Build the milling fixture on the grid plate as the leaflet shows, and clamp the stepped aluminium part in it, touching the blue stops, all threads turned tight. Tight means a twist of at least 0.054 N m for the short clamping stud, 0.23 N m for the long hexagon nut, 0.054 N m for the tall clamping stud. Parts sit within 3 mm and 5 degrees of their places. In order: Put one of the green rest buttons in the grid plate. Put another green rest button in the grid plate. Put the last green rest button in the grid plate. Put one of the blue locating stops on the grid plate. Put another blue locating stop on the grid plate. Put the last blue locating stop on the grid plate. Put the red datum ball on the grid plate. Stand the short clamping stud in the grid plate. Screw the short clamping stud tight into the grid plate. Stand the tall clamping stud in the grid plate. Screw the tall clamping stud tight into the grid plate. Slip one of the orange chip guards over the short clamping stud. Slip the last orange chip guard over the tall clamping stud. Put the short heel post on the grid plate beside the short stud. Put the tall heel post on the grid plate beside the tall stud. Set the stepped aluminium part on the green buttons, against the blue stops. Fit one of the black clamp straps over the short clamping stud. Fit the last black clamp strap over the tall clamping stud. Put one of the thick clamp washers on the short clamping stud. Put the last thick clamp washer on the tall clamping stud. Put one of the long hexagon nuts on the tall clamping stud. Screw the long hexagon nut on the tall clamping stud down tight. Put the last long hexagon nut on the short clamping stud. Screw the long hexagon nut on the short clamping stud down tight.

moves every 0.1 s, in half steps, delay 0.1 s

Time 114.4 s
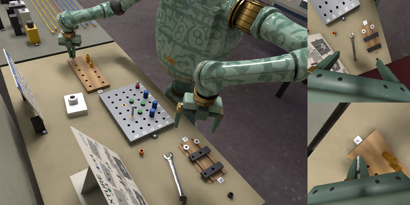C544 R405688529500600500600500504008e464629570 L547642372500600500600500490110e617568374

R511456492500498500500e496490509
R531458471500480500500
R551464449500458498500
R561474437500438498500
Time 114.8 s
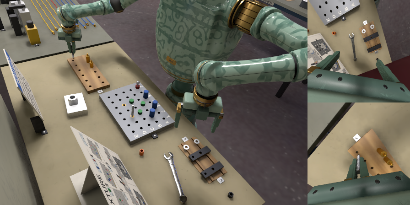C544 R410680524499600500599501515008e464627572 L547642372500600500600500490110e617568374

R561480437500426498500e499508486
R557486441500422498500e500512482
R554490444500422500500e498512480
R550492447500424500500e497512476
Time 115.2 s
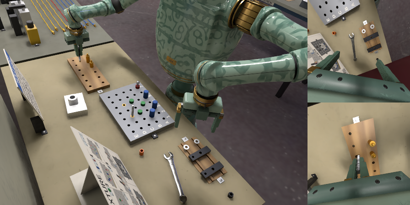C544 R422676511500600500576500565008e463629569 L547642372500600500600500490110e617568374

R547492450500424498500e497514474
R545492452500424498500e498514472
R546494454500422500500e500514471
R545494452500422500500e500514469
